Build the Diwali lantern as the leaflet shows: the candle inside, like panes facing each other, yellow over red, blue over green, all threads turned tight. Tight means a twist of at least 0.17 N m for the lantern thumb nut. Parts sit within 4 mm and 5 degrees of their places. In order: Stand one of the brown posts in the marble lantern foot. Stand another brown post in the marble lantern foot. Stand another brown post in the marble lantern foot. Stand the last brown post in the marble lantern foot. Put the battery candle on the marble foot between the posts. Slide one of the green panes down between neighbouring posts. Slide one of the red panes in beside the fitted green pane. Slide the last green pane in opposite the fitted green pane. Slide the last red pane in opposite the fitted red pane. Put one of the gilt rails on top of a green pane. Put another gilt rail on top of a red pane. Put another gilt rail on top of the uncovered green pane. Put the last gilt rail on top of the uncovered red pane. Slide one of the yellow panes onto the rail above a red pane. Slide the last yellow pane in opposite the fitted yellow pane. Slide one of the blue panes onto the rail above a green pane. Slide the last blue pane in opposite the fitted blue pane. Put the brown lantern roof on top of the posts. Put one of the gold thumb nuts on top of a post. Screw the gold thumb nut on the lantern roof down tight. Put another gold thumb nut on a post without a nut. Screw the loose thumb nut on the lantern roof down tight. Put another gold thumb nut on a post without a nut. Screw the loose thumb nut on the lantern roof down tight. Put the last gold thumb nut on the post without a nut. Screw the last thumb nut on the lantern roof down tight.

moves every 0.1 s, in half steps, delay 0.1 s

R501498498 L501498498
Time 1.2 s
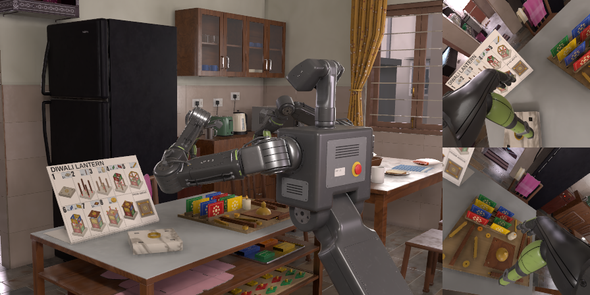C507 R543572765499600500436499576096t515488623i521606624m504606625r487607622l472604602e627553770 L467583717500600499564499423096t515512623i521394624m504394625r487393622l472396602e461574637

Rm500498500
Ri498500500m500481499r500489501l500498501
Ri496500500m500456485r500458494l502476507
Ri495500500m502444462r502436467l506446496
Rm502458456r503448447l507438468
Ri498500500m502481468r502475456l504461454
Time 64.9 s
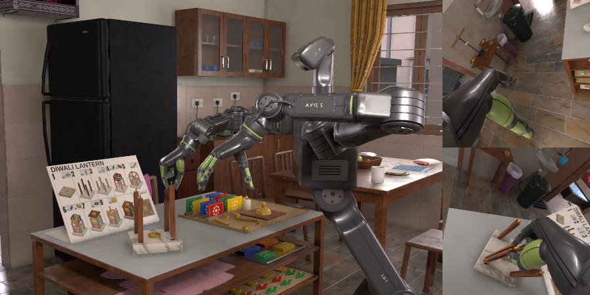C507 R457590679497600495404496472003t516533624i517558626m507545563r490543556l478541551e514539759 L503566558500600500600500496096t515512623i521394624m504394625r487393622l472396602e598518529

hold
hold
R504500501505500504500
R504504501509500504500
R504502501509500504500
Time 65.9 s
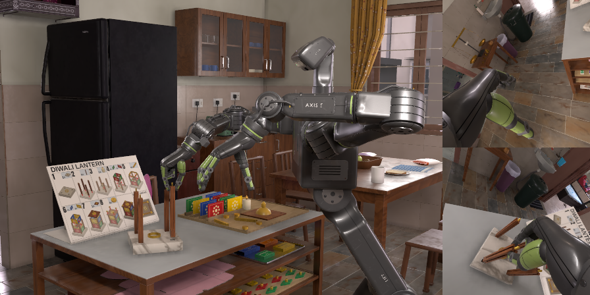C507 R457591680494600501404495472003t516533624i517558626m507545563r490543556l478541551e514539758 L503566558500600500600500496096t515512623i521394624m504394625r487393622l472396602e598518529

R503508502
R503508502502500501500
R502508501t504515495
R502508501
R503508502
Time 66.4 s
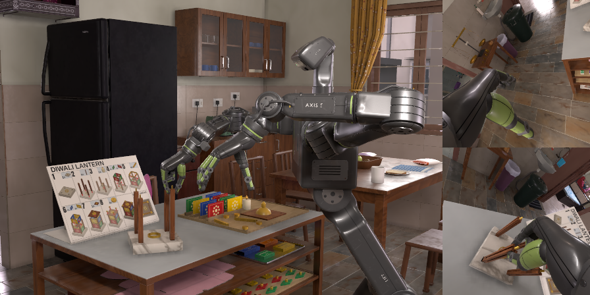C507 R457594679493600503404494472003t517533624i517558626m507545563r490543556l478541551e513540757 L503566558500600500600500496096t515512623i521394624m504394625r487393622l472396602e598518529

R503508502
R502508504
R500510503t501515495
R502510501
R502508501
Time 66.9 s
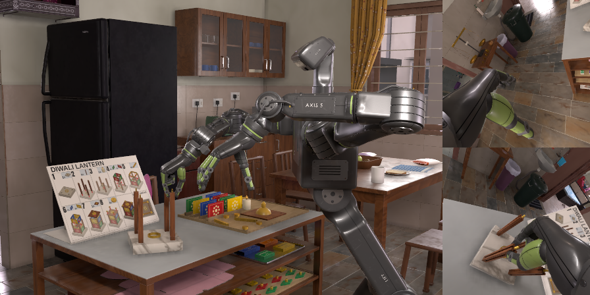C507 R457597680493600503404494472004t518533624i517558626m507545563r490543556l478541551e513541757 L503566558500600500600500496096t515512623i521394624m504394625r487393622l472396602e598518529

R503508502
R503508502
R503508502
R503508502
R502506501
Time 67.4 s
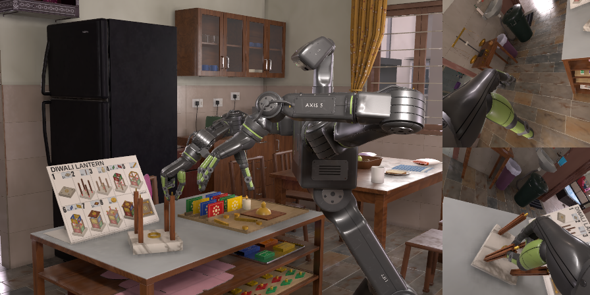C507 R457600679493600503404494472003t517533624i517558626m507545563r490543556l478541551e513543757 L503566558500600500600500496096t515512623i521394624m504394625r487393622l472396602e598518529

R502502501
hold
hold
Rt500514496i501489496
Rt499502500i500503501m499497511
Rt498480503i500523503m498504536r500499502l500500501
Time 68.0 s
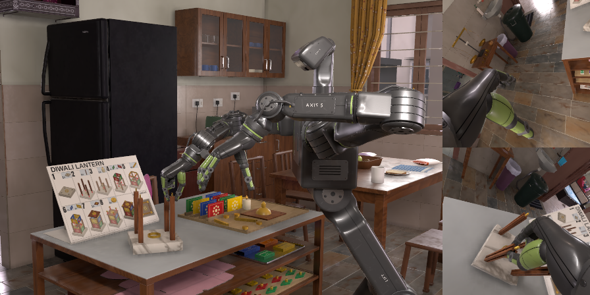C507 R457600679493600503404494472003t517533624i516558626m507545563r490543556l478541551e513544756 L503566558500600500600500496096t515512623i521394624m504394625r487393622l472396602e598518529

Rt498463501i503538501m498535558r500498506l500500503
Rt499462499i505534499m502561550r500498508l500499503
Rt500471496i503521497m503556526l501499504
Ri503512497m500530506r500499505
Ri503509497m500513499r500500502
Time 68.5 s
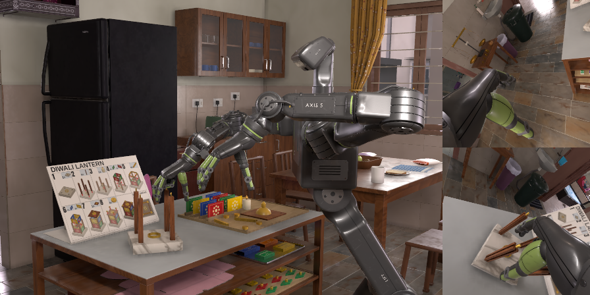C507 R457600679493600503404494472091t515492624i521597626m507599626r490541564l478540555e513544756 L503566558500600500600500496096t515512623i521394624m504394625r487393622l472396602e598518529

Ri502507498r500500502l500500502
hold
Ri500501500m500501500l500500502
R502486504t500511501i500484501m500488500l501499502
R502462501
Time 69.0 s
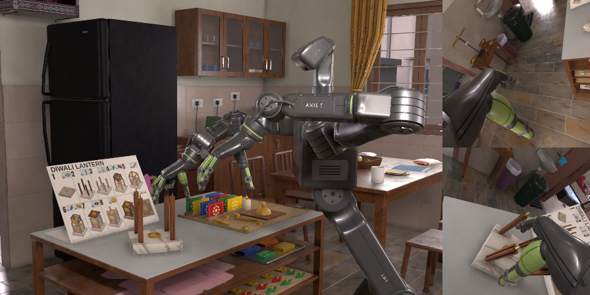C507 R457600679493600503404494472096t515488623i524606624m507606625r490540566l478540558e513544756 L503566558500600500600500496096t515512623i521394624m504394625r487393622l472396602e598518529

R510450517500506500500t500515501i500487500m500488500e508472513
R526454543500516500500t500512500i500489500m500488500e524470532
R541474577498526499500t500513500i500489500m500488500e542482550
R555502601498534499500t500511500i500495500m500488500
R562520616498540499500t500505500i500496500m500495500
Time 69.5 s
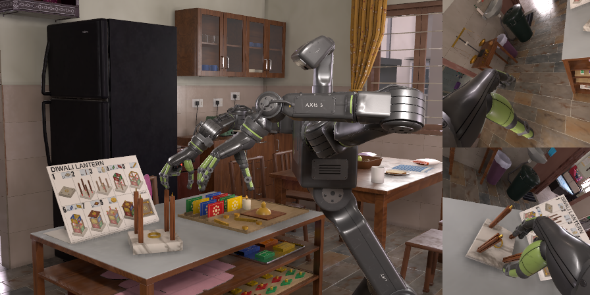C507 R463591691494600503401494486059t515509624i524581625m507585625r490540567l479539559e518538763 L503566558500600500600500496096t515512623i521394624m504394625r487393622l472396602e598517529

R564526620498542499500t500503500m500496500
R563526617500542497500t500502500i500496500m500499500r500500499
R563526617500544497500t500501500i500499500m500498500e588506552
R563526617501544498500t500505500i500497500m500497500e595500549
R563524617501542498500t500501500i500501500m500499500
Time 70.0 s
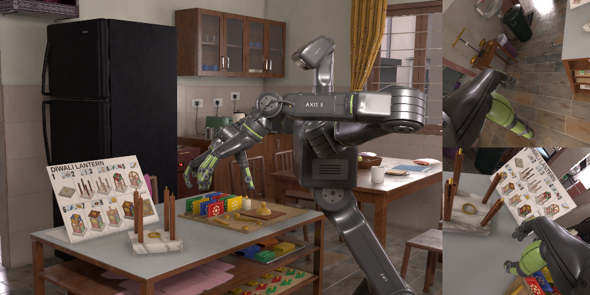C507 R480599723496600504403495526050t515514624i524578625m507580625r490540566l479539559e541542781 L503566558500600500600500496096t515512623i521394624m504394625r487393622l472396602e598517529

R563526617500542497500t500499500
R560526618498542499500t500498500
R560526618498542499500
R562526616500542497500
R562526616501542498500
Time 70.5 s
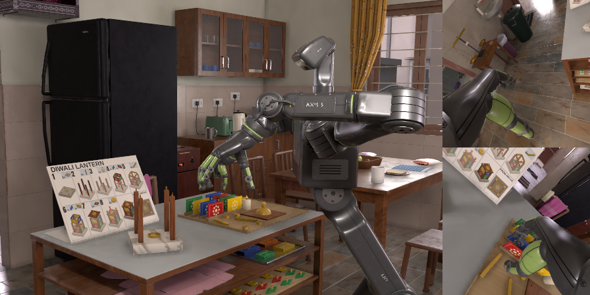C507 R497606755499600503421497561050t515515624i524579625m507579625r490540566l479539559e570542789 L504566559500600500600500496096t515512623i521394624m504394625r487393622l472396602e598518529

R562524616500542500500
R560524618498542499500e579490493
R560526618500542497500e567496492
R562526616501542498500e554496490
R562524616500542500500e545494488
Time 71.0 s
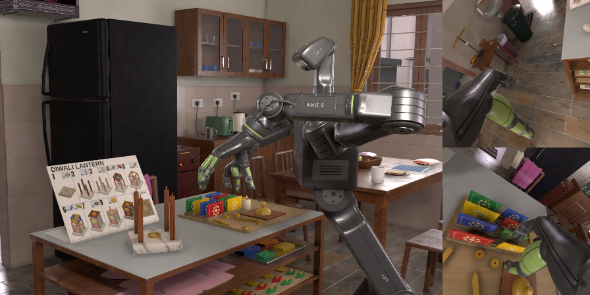C507 R514613788501600502451499587050t515515624i524579625m507579625r490540566l479539559e593539788 L504566559500600500600500496096t515512623i521394624m504394625r487393622l472396602e598518529

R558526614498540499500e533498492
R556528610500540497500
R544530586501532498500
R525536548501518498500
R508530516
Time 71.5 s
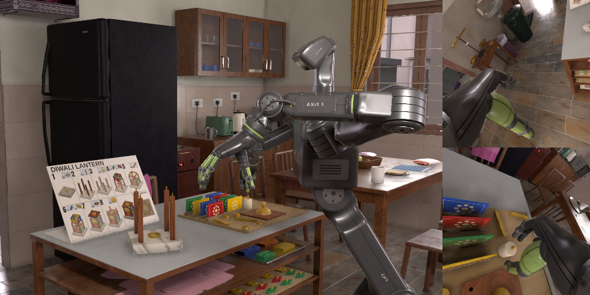C507 R528622815502600500483500599050t515515624i524579625m507579625r490540566l479539559e600538786 L504566559500600500600500496096t515512623i521394624m504394625r487393622l472396602e598518529

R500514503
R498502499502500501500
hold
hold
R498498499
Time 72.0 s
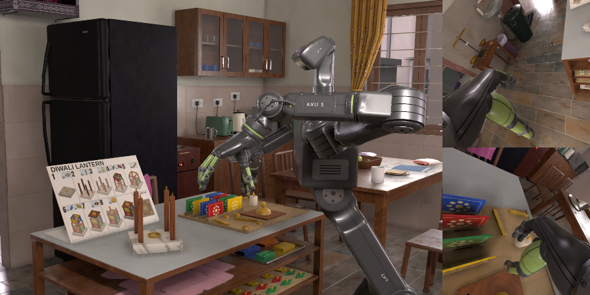C507 R529625816502600501484500599050t515515624i524579625m507579625r490540566l479539559e599539787 L504566559500600500600500496096t515512623i521394624m504394625r487393622l472396602e598518529

R499490502500502500500
R501478508500504500500
R511474525500514500500
R526480553500530500500
R534492569500540500500
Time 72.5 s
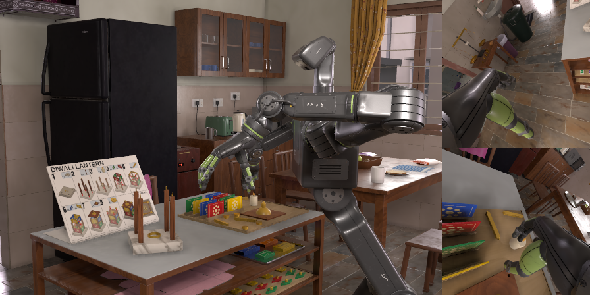C507 R531621820502600500492500600050t515515624i524579625m507579625r490540566l479539559e600538786 L504566559500600500600500496096t515512623i521394624m504394625r487393622l472396602e598518529

R533500571500542500500
R525510555500532500500
R511522525501516498500
R502522504
hold
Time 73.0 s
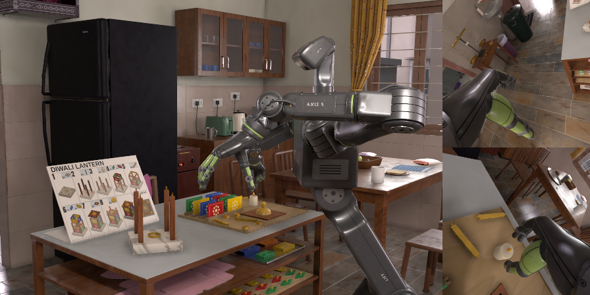C507 R537624834502600499519500598050t515515624i524579625m507579625r490540566l479539559e596539787 L504566559500600500600500496096t515512623i521394624m504394625r487393622l472396602e598518529

hold
hold
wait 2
R497498498
hold
hold
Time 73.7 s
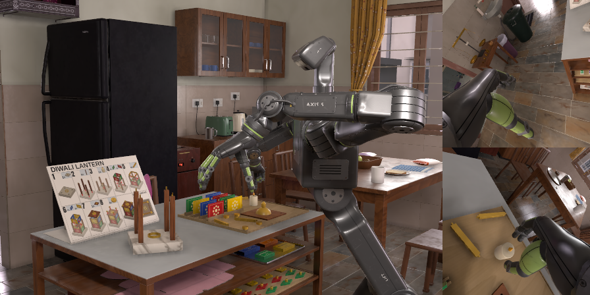C507 R537625833502600500519500598050t515515624i524579625m507579625r490540566l479539559e595539788 L504566559500600500600500496096t515512623i521394624m504394625r487393622l472396602e598518529

hold
R500510500
R500520500
R500526503
R500528503
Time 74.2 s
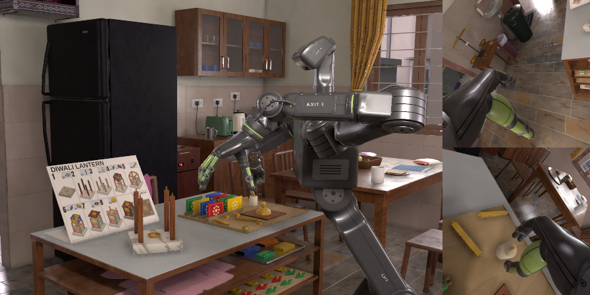C507 R537628833502600500519500598050t515515624i524579625m507579625r490540566l479539559e594539788 L504566559500600500600500496096t515512623i521394624m504394625r487393622l472396602e598518529

R500526500
R501520498
R500512497
hold
hold
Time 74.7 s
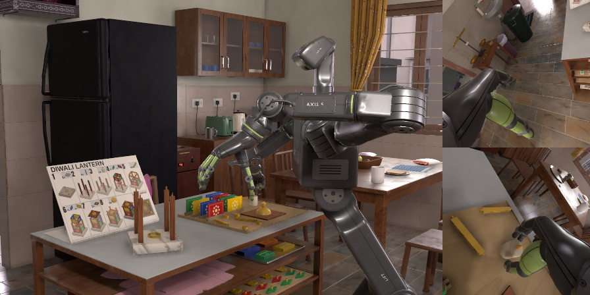C507 R537634834502600500519500598050t515515624i524579625m507579625r490540566l479539559e590540789 L504566559500600500600500496096t515512623i521394624m504394625r487393622l472396602e598518529

hold
Rt500505500i500495500m500495500
hold
Rt500505500i500495500m500495500
Rt500504500i500495500m500495500
Rt500504500i500495500m500495500
Rt500504500i500495500m500495500
